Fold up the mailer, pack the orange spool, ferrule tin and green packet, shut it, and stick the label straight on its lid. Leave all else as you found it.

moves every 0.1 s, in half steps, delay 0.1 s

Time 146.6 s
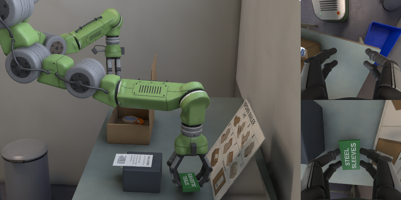C521 R530669541500600500600500507045t518468646i518529646m482530646r482469646e455598558 L463653725501599487486513598070t519543646i518457647m482456647r482543647e405607683

R479400531
R458418570499502502500e462488534
R444440600499504502500e448494544 Le502502501
R430462612501506503500
R419476612e425508543
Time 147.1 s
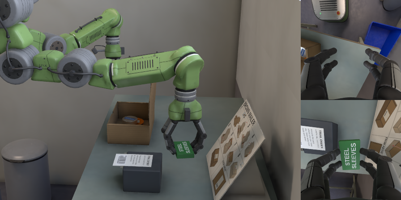C521 R524647552500600499600500506045t518468646i518529646m482530646r482469646e447592563 L463653725501599487486513598070t519543646i518457647m482456647r482543647e405607683

R406488606501504503500e419528536
R402492600501504503500e419540530 L498498499e502500501
R397498595501506503500 Le500496500
R396508592501506503500
R400520593500506506500
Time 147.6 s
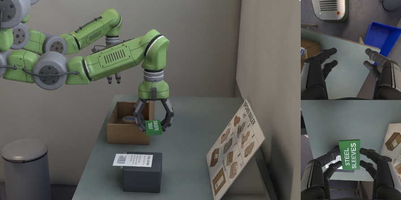C521 R501643579501600499600499502045t518468646i518529646m482530646r482469646e426598572 L463653725501599487486513598070t519543646i518457647m482456647r482543647e406607683

R405530597498506512500
R411522603495508515500
R422510609495508515500
R454498622498508508500
R486496632500508500500
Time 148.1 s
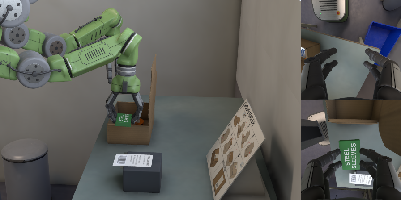C521 R478647604493600496600507495045t518468646i518529646m482530646r482469646e414598575 L463653725501599487486513598070t519543646i518457647m482456647r482543647e406607684

R503500638504506493500
R512512630508504490500
R526536601508504490500
R538552565507502492500
R528540530506500496500
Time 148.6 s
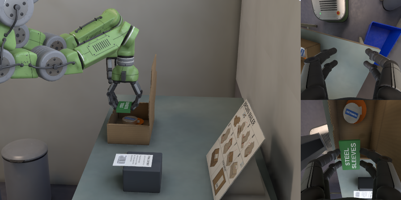C521 R480650636498600497600502490045t518468646i518529646m482530646r482469646e423597588 L463653726501599487486513598070t519543646i518457647m482456647r482543647e406607683

R512516508
hold
R497500497503500499500
R498500499
hold
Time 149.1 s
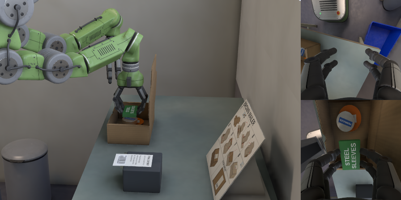C521 R484655640499600500600501490045t518468646i518529646m482530646r482469646e426600590 L463653725502599487486513598070t519543646i518457647m482456647r482543647e405607683

R500502500
R498518499
R496538501
R496558501
R498566499
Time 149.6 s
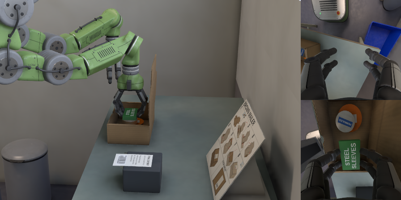C521 R484659641499600500600501490045t518468646i518529646m482530646r482469646e426601590 L463653725501599487486514598070t519543646i518457647m482456647r482543647e406607683

R499570497
R499568497
R499550497
R499528497
hold
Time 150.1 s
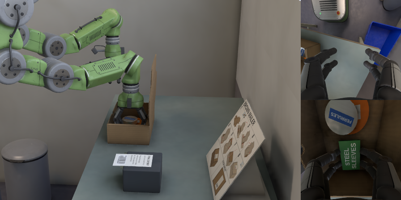C521 R484676641499600500600501490045t518468646i518529646m482530646r482469646e426607591 L463653725501599487486514598070t519543646i518457647m482456647r482543647e406607683

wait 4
R499498497
hold
hold
Rt500504499i500494499m500494499r500506499
Rt500499500i500499500m500499500r500501500
Ri500501500m500501500r500499500
Rt500499500i500502500m500502500r500499500
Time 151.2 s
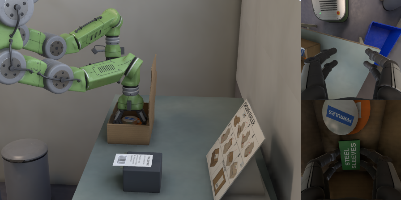C521 R484677641499600500600501490048t518466646i518530646m482531647r482468647e426608591 L463653725501599487486514598070t519543646i518457647m482456647r482543647e406607683

Rt500498500i500502500m500502500r500498500
Rt500497500i500503500m500502500r500497500
Rt500492500i500510500m500509500r500492500
Rt500494500i500510500m500509500r500492500
hold
hold
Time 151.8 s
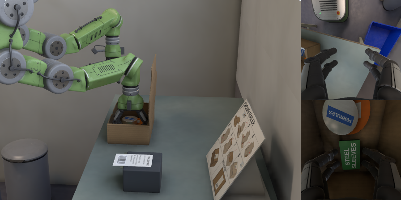C521 R484677641499600500600501490063t518459646i518538646m482539647r482461647e426608591 L463653725501599487486514598070t519543646i518457647m482456647r482543647e406607683

hold
Rm500501500
R499476497
R499436497
R497404497500498500500
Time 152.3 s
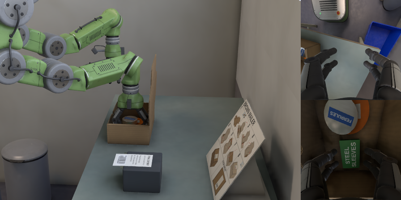C521 R484674641500600500600500490067t518459646i518541646m482542646r482458647e426607590 L463653725501599487486514598070t519543646i518457647m482456647r482543647e406607683

R495398496500496500500
R491412495498486499500
R484436492496472499500
R475462487494458498500
R468480483492448498500e477508488
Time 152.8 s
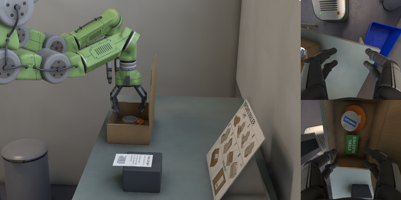C521 R482653640501600499600499504067t518459646i518542646m482542646r482458647e424599590 L463653725501599486486514598070t519543646i518457647m482456647r482543647e406607683

R464488482493442496500e473516485 Le502500501
R465490484493440496500e474516483 Le500498500
R467488485495438496500
R470490484492438498500
R475492486494452498500
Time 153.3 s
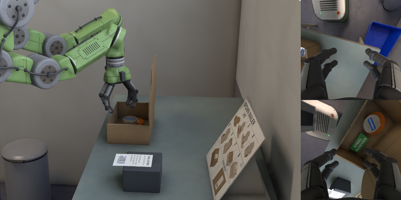C521 R474650636507600496584497555067t518459646i518542646m482542646r482458647e417602585 L463653725502599486486514598070t519543646i518457647m482456647r482543647e406607683

hold
R497498497500494500500
hold
hold
hold
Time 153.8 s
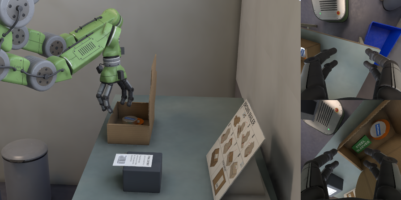C521 R472649635508600495574497568067t518459646i518542646m482542646r482458647e414603583 L463653725501599487486514598070t519543646i518457647m482456647r482543647e406607684

B498503498
B494511493
B487523484
B481535476
L493502508499500497500 B475545470
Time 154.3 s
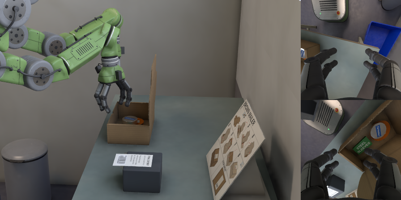C521 R469650636508600495576497565067t518459646i518542646m482542646r482458647e411603586 L463653727501599487489513599070t519543646i518457647m482456647r482543647e404607687

L493502508 B472552466
B470557462
B469558461
B470556462
B473551466
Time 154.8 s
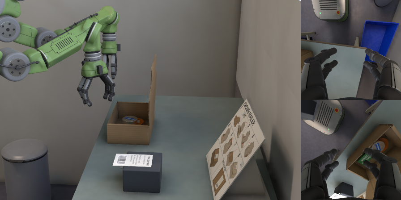C521 R452649651507600494583497555067t518459646i518542646m482542646r482458647e390603607 L458653742500599486502514599070t519543646i518457647m482456647r482543647e395607707

B477543471
B482533478
B488521486
B495509494
hold
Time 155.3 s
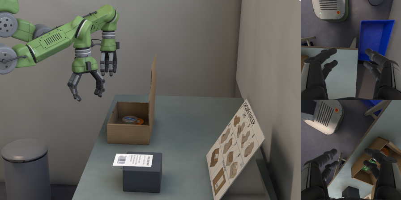C521 R442649662507599493588497548067t518459646i518542646m482542646r482458647e375603624 L456654752499599486510514598070t519543646i518457647m482456647r482543647e390607724

hold
hold
hold
hold
hold
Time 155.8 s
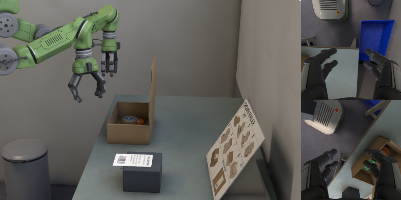C521 R443649661507600493588497548067t518459646i518542646m482542646r482458647e375603624 L456653751499599487510514599070t519543646i518457647m482456647r482543647e390607724

hold
hold
hold
R510488476497474501500t500505500i500495500m500495500r500505500 L514482469502524494500t500495500i500505500m500505500r500495500
R523478457494448500500 L529464442504548487500m500510500e503488484
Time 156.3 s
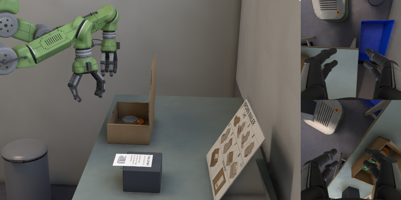C521 R443649661507600493587498549067t518459646i518541646m482542646r482458647e375603625 L456653751499599487511514598070t519543646i518457647m482456647r482543647e390607724

R530474447491436501500t500505500i500495500m500495500r500505500 L546456429505560485500t500495500i500505500m500505500r500495500
R530476447491436503500t500500501i500499500m500499500r500501500 L557454430505560485500t500495500i500505500m500505500r500495500
R533476450492436506500t500504500i500494500m500494499r500506499 L565456431503560484500i500505500m500503500r500495500
R536476453492436506500t500502500i500498500m500498500r500502500 L570456428503560484500t500497500i500505499m500507499r500494499
R537476457494438504500t500503500i500496500m500496500r500504500 L567454423503558484500i500502500m500502500r500498500
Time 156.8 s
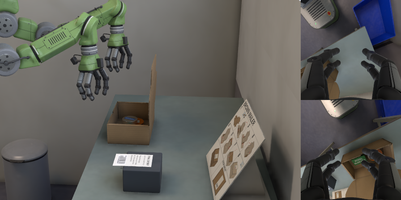C521 R452643648508599491547504588054t518465647i518535646m482535646r482465646e378604623 L471643733506599490561505579054t519535646i518465647m482465647r482536647e395605721

R540476461495436503500t500501500i500500501m500500501r500500501 L565452418504558482500t500497500i500505499m500505499r500495499
R543474464497436501500e532490498 L560450414504558482500t499500500i500500501m500498500r500501500
R543474466497436501500i500501500e533486496 L555448409503560484500r500501500
R545474464500436500500e535490495 L551444401503560484500t500501500e547474471
R545476464500436500500r500500499e536490493 L550444400503558484500i500499500e546472469
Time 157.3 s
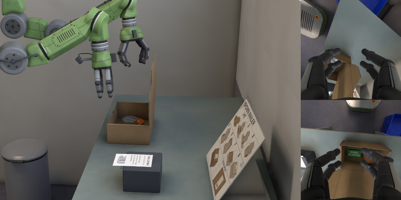C521 R463637638510599493492508599052t518467646i518534647m482534647r482466647e386602623 L487630711513598488593492537052t518534646i518467647m482467646r482533646e408601716

R545474466501436498500t500499500e533488490 L558444401503554484500e552468464
R541474465499434496500e519490494 L565456405502548486500e562474464
R539474464499434496500 L564496428502536488500
R538472462499434496500 L555530455501522492500
R538470462499436496500 L532532481499510496500
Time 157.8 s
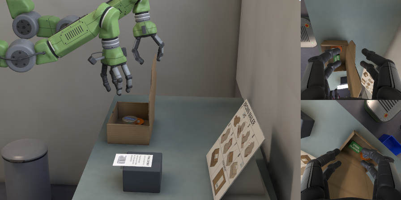C521 R475631629514599501439508579053t518466646i518534647m482534647r482466646e395599620 L503623689518597484598481496052t519534646i518466647m482466646r482534646e422594707

R536468461500436494500 L510514495
R535462459499436491500
R536460455497438489500
R543460453498440487500
R550470455498444487500
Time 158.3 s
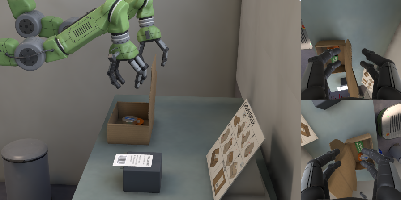C521 R485622619517598509407514534053t518466646i518534647m482534647r482466646e404596615 L506626687519597483598479493052t519534646i518466647m482466646r482534646e424596706

R562506470497464489500
R566540486498486493500
R543538497497498495500 L497498501
R515514501
hold
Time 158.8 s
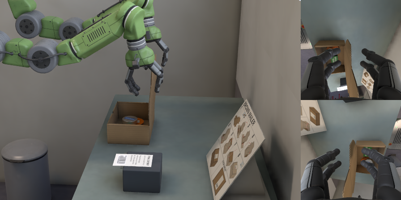C521 R499626613521597512403520512053t518466646i518534647m482534647r482466646e415597611 L507626687519597483598480494052t519534646i518466647m482466646r482534646e424597706

hold
hold
hold
R499502502
R499502504 L497500501
